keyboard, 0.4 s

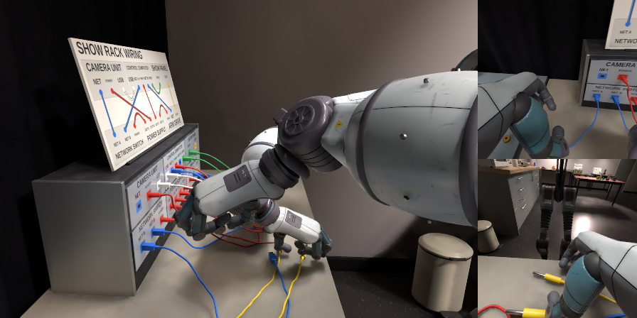R 158 457 753, 14 90 41, 94 0 -34, 33, tips 23 21 140, 23 94 140, 9 55 92. L -43 275 527, -16 88 44, 94 0 34, 21, tips 24 -29 133, 25 -87 135, 9 -54 92. Base. Camera 1275, 0 26 97, 100 1 0

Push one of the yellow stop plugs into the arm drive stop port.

R> d6 f8 w2 x17 thumb 0 9 1 index 2 -9 0
